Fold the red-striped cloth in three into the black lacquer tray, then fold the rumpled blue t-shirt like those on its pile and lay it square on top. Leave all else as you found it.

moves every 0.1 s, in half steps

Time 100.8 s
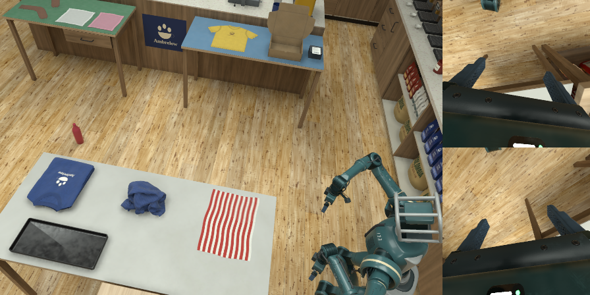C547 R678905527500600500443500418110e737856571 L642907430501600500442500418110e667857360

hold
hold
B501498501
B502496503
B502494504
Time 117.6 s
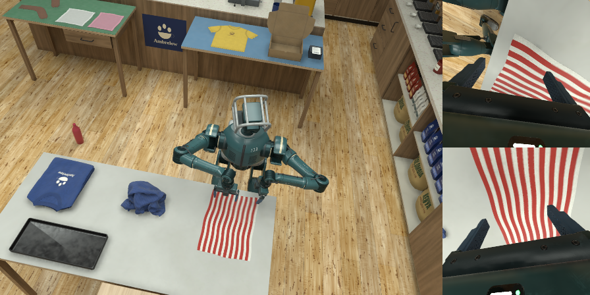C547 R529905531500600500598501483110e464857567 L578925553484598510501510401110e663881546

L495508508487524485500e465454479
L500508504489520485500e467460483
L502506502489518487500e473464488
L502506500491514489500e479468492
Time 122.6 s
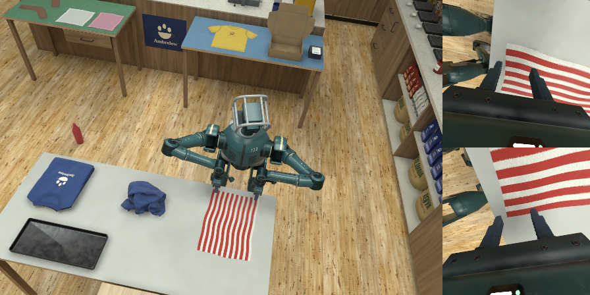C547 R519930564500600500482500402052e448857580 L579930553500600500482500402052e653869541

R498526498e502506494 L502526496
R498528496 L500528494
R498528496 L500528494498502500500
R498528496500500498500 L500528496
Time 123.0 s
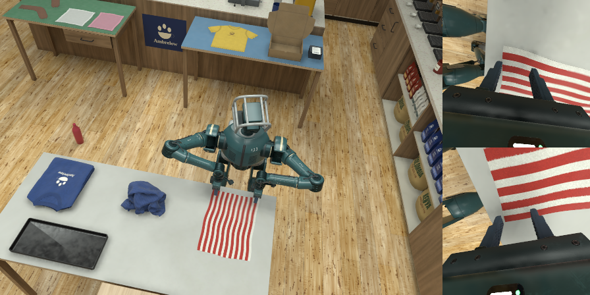C547 R518936564500600500481500402052e448859578 L579936552500600500481500402052e653873540

R500526498 L500526496
R500522498 L500524496
R500518498 L500520498
R498514500 L500514500
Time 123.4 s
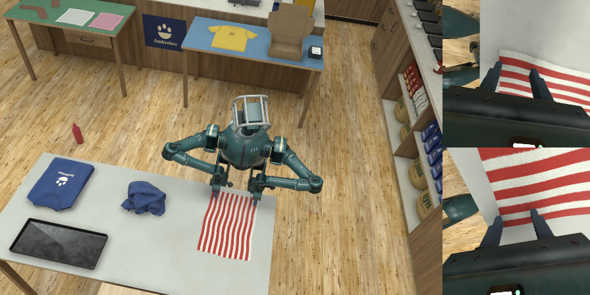C547 R518941563501600500481500402052e448862577 L579942551500600500481500402052e653876540

R500512500 L500510500
R500510500 L500510500
R500510500 L500510500
R500508500 L500508500
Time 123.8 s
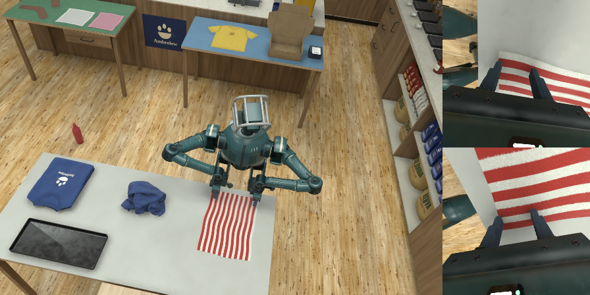C547 R518943563501600500481500402052e448864576 L579944551500600500481500402052e653877540

R500508500 L500506500
L500506500
R500504500 L500504500
R500504500
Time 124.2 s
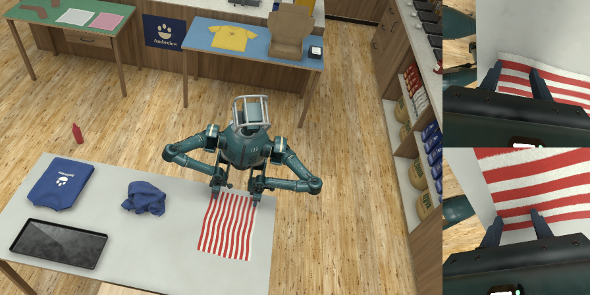C547 R518944563501600500481500402052e448864576 L579945552500600499481500402052e652878539

hold
hold
L500502500
hold
L500504500
hold
hold
R500504500500500500495 L500506500500500500495
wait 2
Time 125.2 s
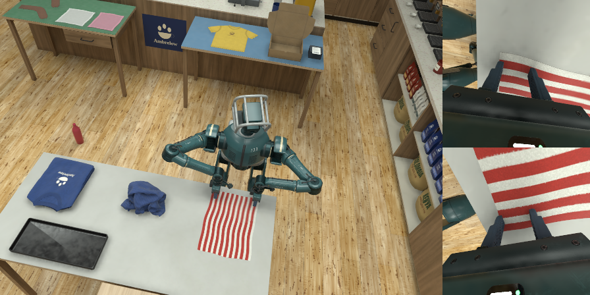C547 R518944563501600500481500402048e448864576 L579945552500600500481500402047e652878539

hold
R500504500500500500495 L500504498500500500495
hold
hold
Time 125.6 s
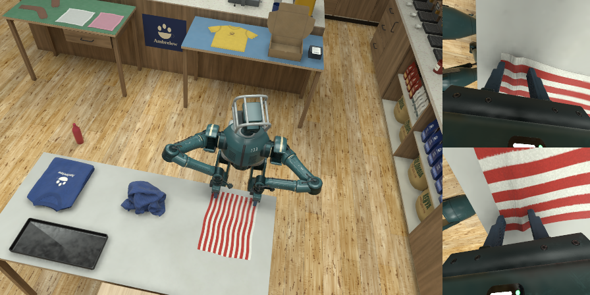C547 R518944563500600500481500402043e448864576 L579945552500600500481500402043e653878539

hold
R500504500500500500495 L500504498498500500496
hold
hold
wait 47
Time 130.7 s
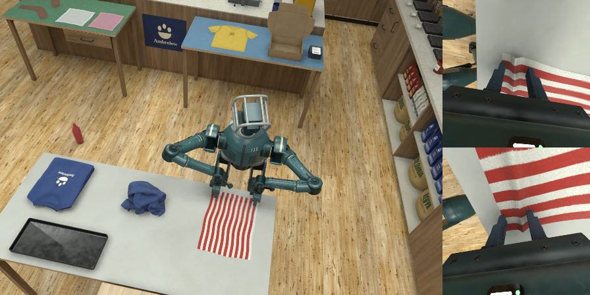C547 R518944563500600500481500402038e448864576 L579945552500600500481500402039e652878539

R498504500500500500496 L500504500500500500495
hold
R500504500
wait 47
R500504500500500500495 L500504498500498500495
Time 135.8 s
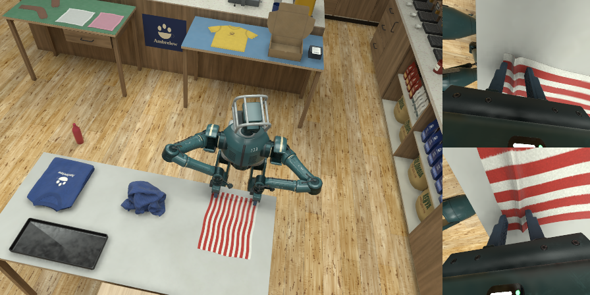C547 R518944563500600500481500402034e448864576 L579945552500600500481500402034e652878539

hold
hold
hold
R498504500502500500495 L502504500500500500495
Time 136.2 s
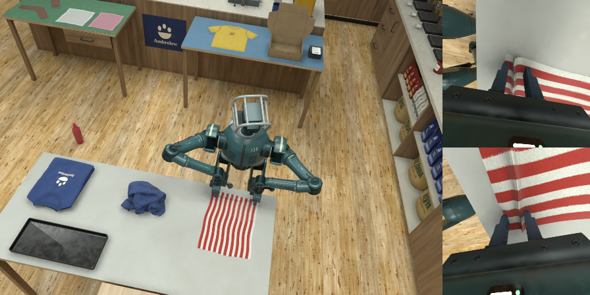C547 R518944563501600500481500402025e448864576 L579945551500600500482500402025e652878539

hold
hold
hold
R500504500500500500495 L500504500500500500495
hold
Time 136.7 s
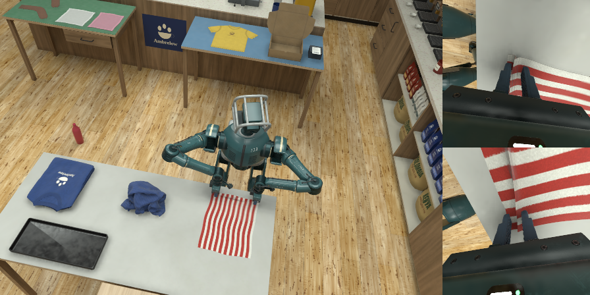C547 R518944563501600500481500402020e448864576 L579945552500600500482500402020e653878540

hold
hold
R500504500500500500495 L500504500500500500495
hold
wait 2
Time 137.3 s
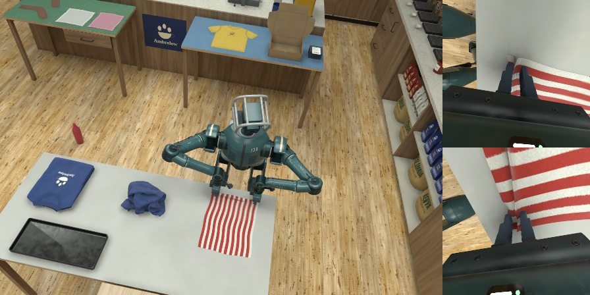C547 R518944563501600500481500402016e448864576 L579945551500600500482500402015e653878540

R500504502500500500492 L500504500500500500493
R500504502500500500492 L500504500500500500493
R498504500500500500495 L502506500
R498504500502500500495
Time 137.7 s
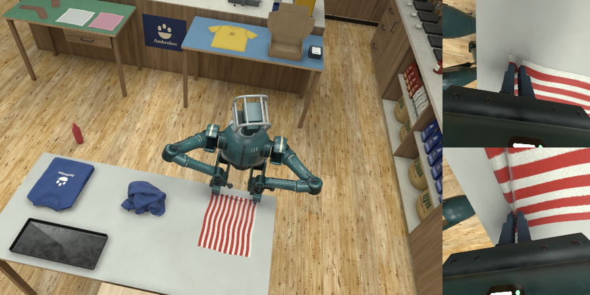C547 R518944563501600500481500402003e448864576 L579945552500600500482499402008e653878540

hold
hold
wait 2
R498504502500500502500
hold
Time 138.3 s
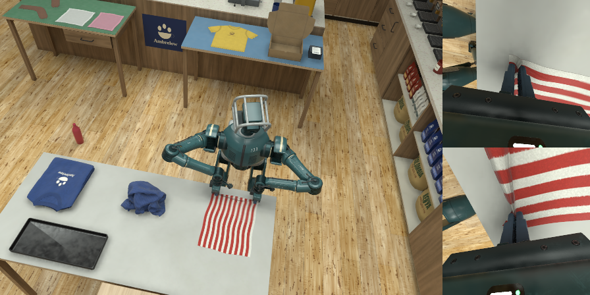C547 R518944563501600500481500402003e448864576 L579945552499600499482499402008e653878540

hold
hold
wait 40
R498500500 L502502498e500492500
R498494498 L500496498
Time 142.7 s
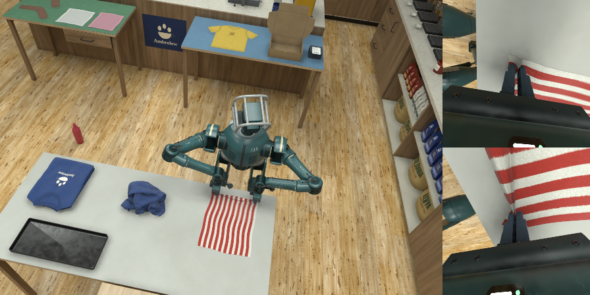C547 R518944563501600500481500402003e448864576 L579945551499600500482500402007e653877540

R496486498 L500488496
R496478496 L500480496500502500495
R496474494 L498474494
R497472492 L496472494500500500500
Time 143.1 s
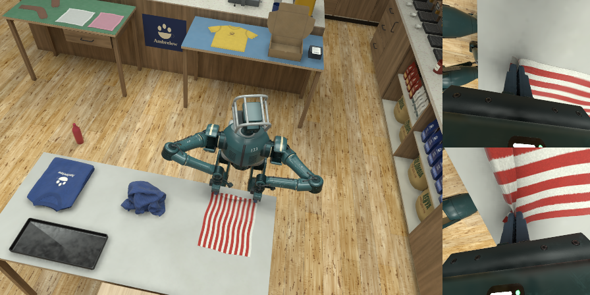C547 R518939562500600500481500402003e448862577 L579940550500600500481500402003e653875540

R497474490 L497472492
R499474490e499484508 L499474490
R497476486504500498500e499486508 L499476488504500498500
R497476484508500499500 L497476486508500499500
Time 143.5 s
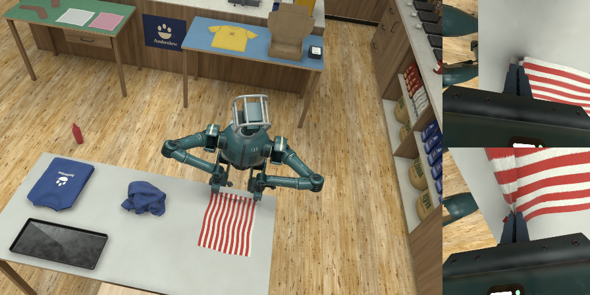C547 R517934559501600502481502402003e447859579 L578935548500600502481502402003e653872541

R496476480512500497500 L496476480512500497500
R496478476516500497500 L496476476516500497500
R494482473518500497500 L494480473518500497500
R496484474518500497500 L494484473518500497500
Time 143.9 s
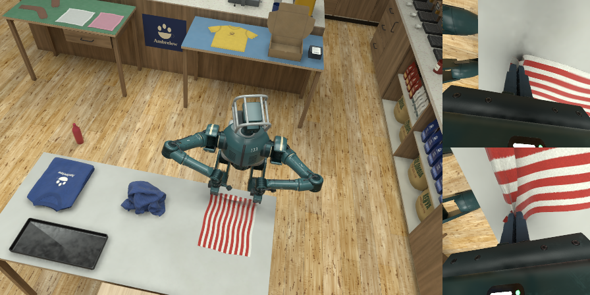C547 R516929554503599515481515403003e448860578 L577930542502599514482514403003e652871540

R494486471516500495500 L496488474518500495500
R494490471516500495500 L494490471516500497500
R494494471518500497500 L494492469516500497500
R494494469518500497500 L494494469518500495500
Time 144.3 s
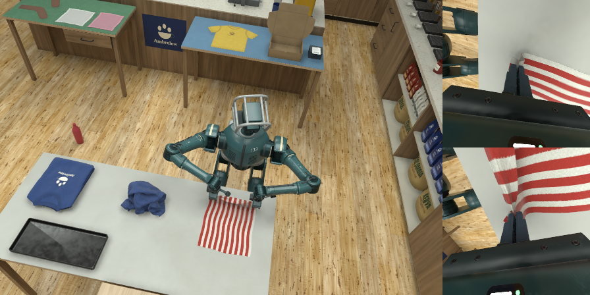C547 R515927548506596528482528406003e450862575 L576928536505596527482527406003e648872538

R494496467518500497500 L494496469518500495500
R493496467518500497500 L494496467518500497500
R494500467518500497500 L495500465518500497500e469504488
R493506465518500495500 L493506465520500498500
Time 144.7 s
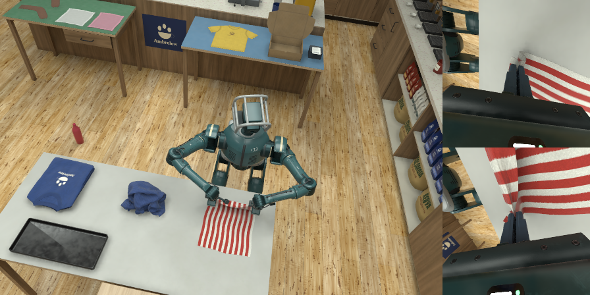C547 R514926540508591541483542411003e455865570 L575927529508591541483541411003e642874535

R493512465520500496500 L493510465520500496500
R493514465520500496500 L493514465520500496500
R494518467518500497500 L494516467518500495500
R494518471518500497500 L496518472516500497500
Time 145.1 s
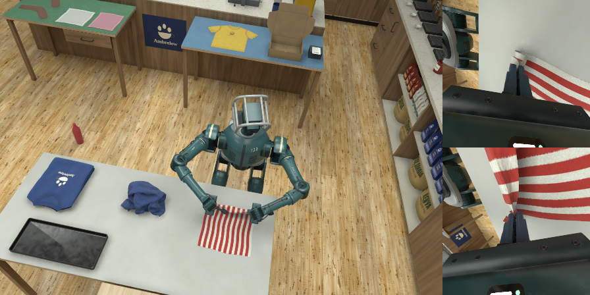C547 R512929533511583554484555418003e461871564 L573930522510584554485555418003e633878532

R496518478516500497500 L496520476514500497500
R495520482512500499500 L496520480514500497500e462506493
R495522482510500499500 L495520482512502497500e462498495
R495522482512500499500 L497520482510500499500e464508493
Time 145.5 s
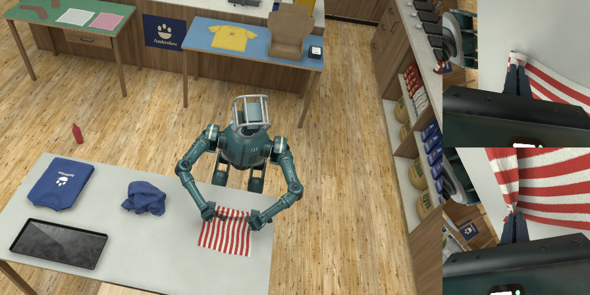C547 R511933529512578562485563424003e467876559 L573934518512578561485562423003e625880530

R497522484512500499500 L497524484510500499500e468520496
R497522486510500499500 L497524486510500499500e466520495
R497520488508500499500 L497518488508500497500e468516498
R499518490506500498500 L499516490508500499500
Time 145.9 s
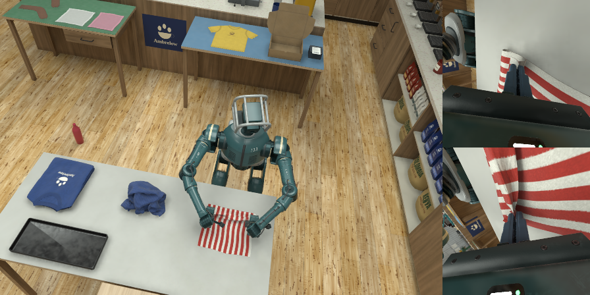C547 R511938526513572568486569429003e474882556 L572939514513573568486569429003e618884530

R499514492504500498500 L501512492
R498508496 L500508494502500498500
R500504500502500500500 L498504498
R500502500
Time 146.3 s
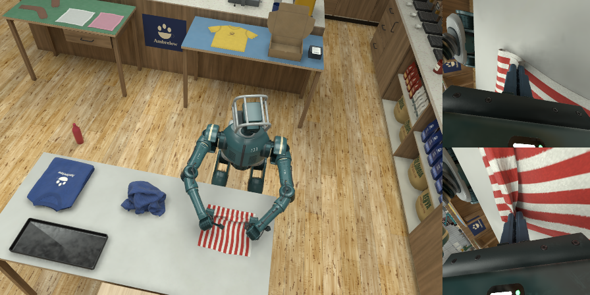C547 R510940525514570570487571431003e476884555 L572941513513571569487570430003e615886529

hold
hold
R500498500498500500505 L500500500500500502510
R500498498496498500507 L500500498498500502508
R500498496494498502500 L500498498496500500500
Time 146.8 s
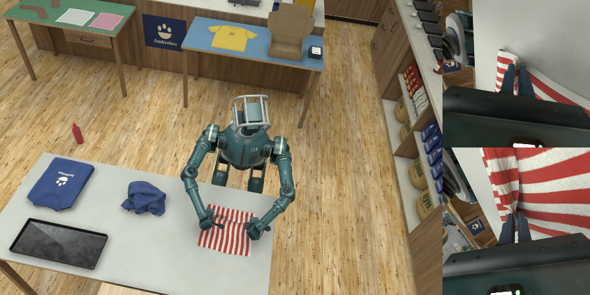C547 R510940525514571569487570430007e476884555 L572941513513572569486570430009e615886530

R500500496494500502505 L500498498494500502505
R498498496492500501500 L500498496492500501500
R498496496490500501505 L498498496492500501505
R498496496490500503500 L498496496490500503500
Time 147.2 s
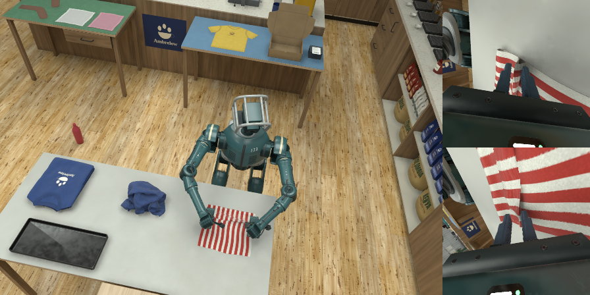C547 R510939524512576564486565426020e474882556 L572940512512575565486566426020e617885530

R498496494488500503503 L498496494490498503503
R498496494486500503500e488478505 L498494494488498503500
R499494492486500501503 L498494494486500503503
R499490492484500503500 L499490492482500503500
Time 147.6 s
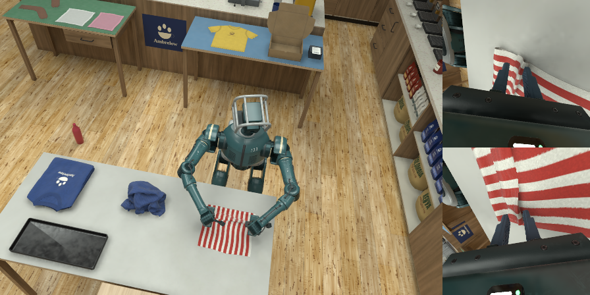C547 R510938523511581557485558420026e471878557 L571939511510581558485559421026e621882530

R499488490480500504503 L499488490480500502503
R497486488478500504500 L499486488480500504500
R499486488480500504503 L497486488480500504503
R499486490482500503500 L499486490480500502500
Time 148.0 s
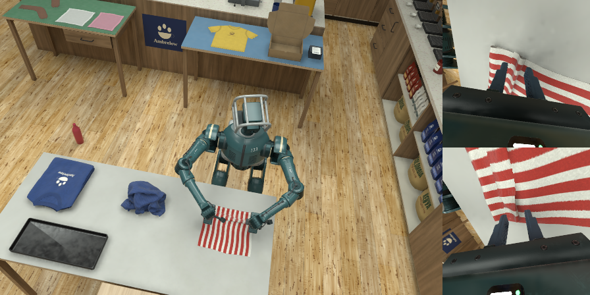C547 R510936520508590543483544412032e467873560 L571936509508590544483544412032e626877531

R499488492484500503503 L499488492484500503503
R498492494488500503500 L498492494488500503500
R498494494492500501500 L498496494492500501500e504486502
hold
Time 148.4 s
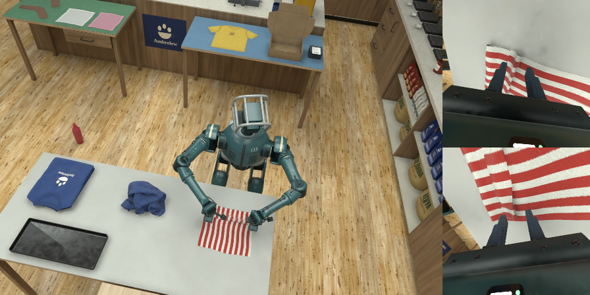C547 R510934519506594535483535408035e465870561 L571935507506593535483536408035e629874531

R500500500498500500500 L500498500
R500500500
hold
hold
hold
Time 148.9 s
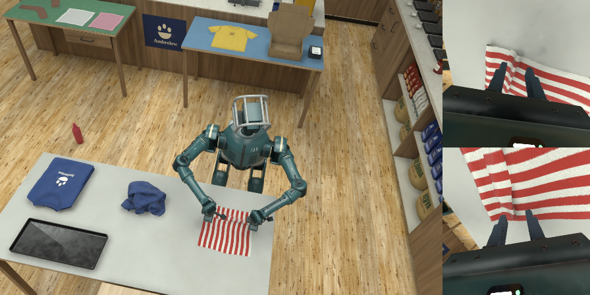C547 R509933518506594533483534407035e465869562 L571934507506594534483535408035e629874531

R504502502496500502503 L498502502496500502500
R506504506492500501504 L494504504490500501504
R509506511486500503500 L489504507484500503500
R511508511480500504500 L485506511480500504504
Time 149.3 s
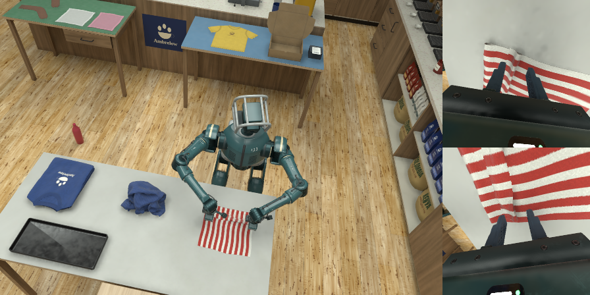C547 R510934519505596529483530406039e463868563 L570935508505595530482530406039e631873532

R513510513478500504500 L481508511476500504500
R515510515476500504504e485476517 L479510510474500504500
R515510515476500504500e487478515 L481512513476500504500
R515512513478500504500 L483512511478500504504
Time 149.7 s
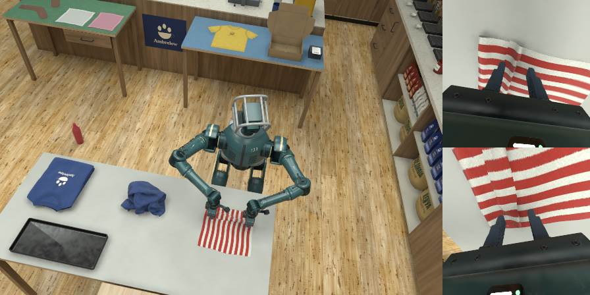C547 R514936523501600509482509402043e459864567 L565937510502600509481510402041e634871533

R513512509484500503500 L485512507484500505500
R510512505490500501500 L488512505488500503500
R506514502 L492514503
R502516500498500500503 L494514502
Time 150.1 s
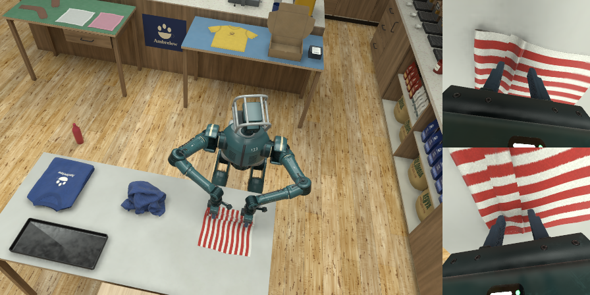C547 R516939524500600501482501402043e458864567 L563940512500600500481499402045e634871533

R502516500 L494516500
R502516500 L496516502
R502514500 L498514502
R502510498 L498510500
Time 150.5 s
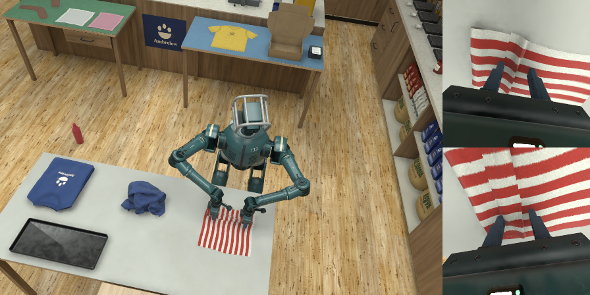C547 R516942524500600500482500402046e459865567 L562943512500600500481500402045e633873532

L498506498
R498502496 L498502496
R499500490 L499500492
R497500486 L497500488
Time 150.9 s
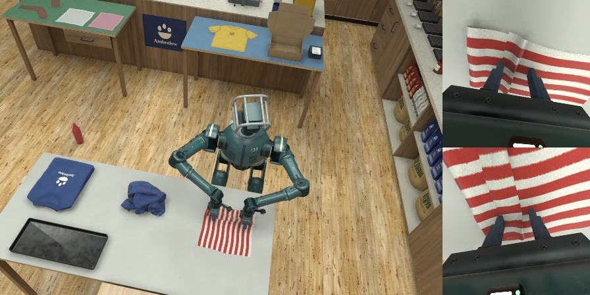C547 R516943523500600500482500402046e459866566 L561944511500600500481500402045e632873532

R497500484 L497500486
R495500482 L497500482
R496500478 L496500480
R496502476 L496500478e490496499
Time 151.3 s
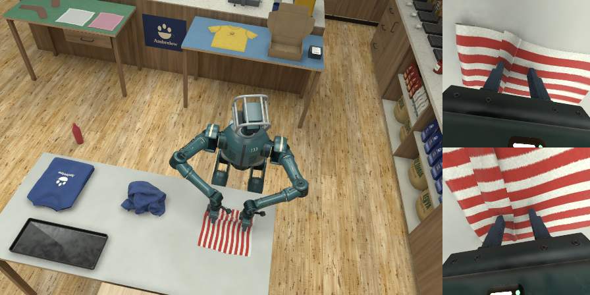C547 R515943519500600500482500402046e460867565 L561944508500600500481500402045e631874532

R496502474 L496500476
R494500471 L494500473
R494500469 L494500473
R494500471 L496500474
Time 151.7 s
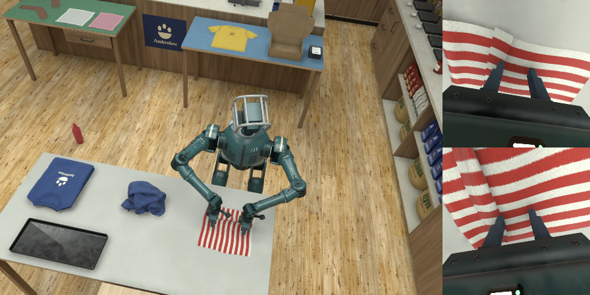C547 R514944513500600500482500402046e463868563 L559944502500600500481500402045e628874531

R494500471 L496500474
R494500471 L496500474
R494500473 L494500475
R496500474 L494500477
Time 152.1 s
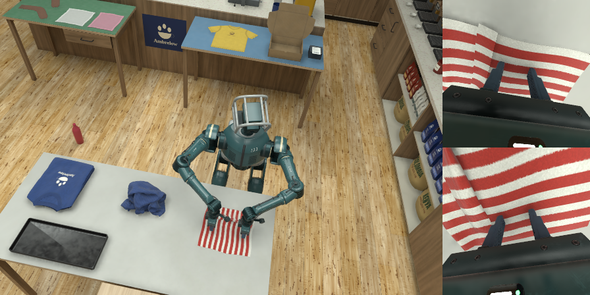C547 R513944507500600500482500402046e465870561 L558944496500600500481500402045e624875531

R496500476 L496500478
R496500480 L498500480
R495500482 L497500484
R497500486 L497500488
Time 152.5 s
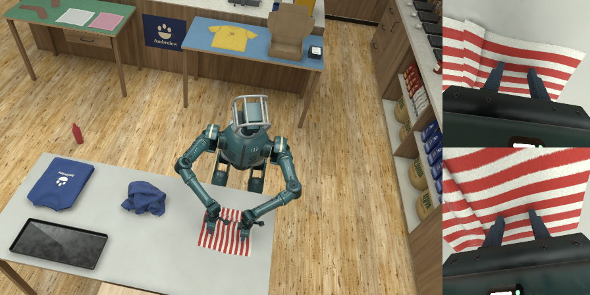C547 R512944502500600500482500402046e468871560 L558944492500600500481500402045e622876530

R499500490 L499500492
R498500494 L500500494
hold
hold
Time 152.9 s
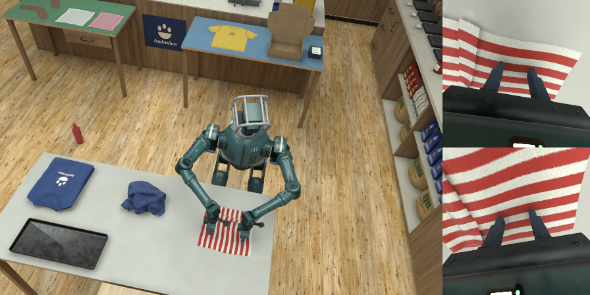C547 R512944500500600500482500402046e468872559 L558944490500600500481500402045e621877530

hold
hold
R499496508502500500496 L504496506502500500497
R501492518504500500493e496484506 L507492515504498500494
R502486532506500498500 L512488525506498498500
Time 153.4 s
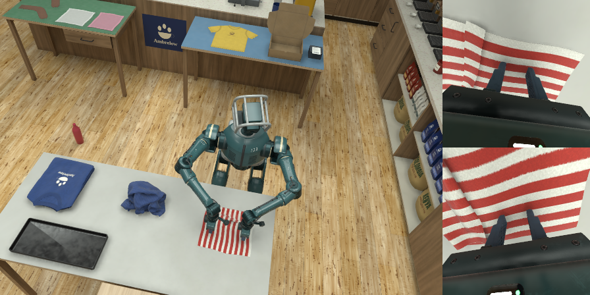C547 R512942503500600502482502402039e468871560 L559943492500600502482502402039e622876530

R503482544508500499496 L517484533508500499497e522484504
R502482552510500499500 L521482540510500499500e524484504
R502482556512500499497 L525482542512500497496e528488506
R500486556512500497500 L523488540512500497500e526492506
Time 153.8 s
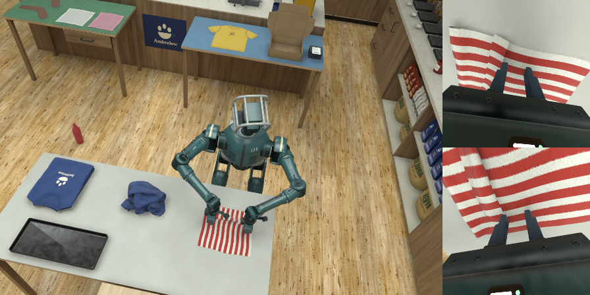C547 R512939515501600510482510402032e463867563 L563939501502600509482510402032e627873531

R500490552512500497500 L519492538512500497500
R500494548510500499500 L517496535510500497500
R501500544510500499500 L517498533510500499500
R499502544510500497500 L518500531510500499500
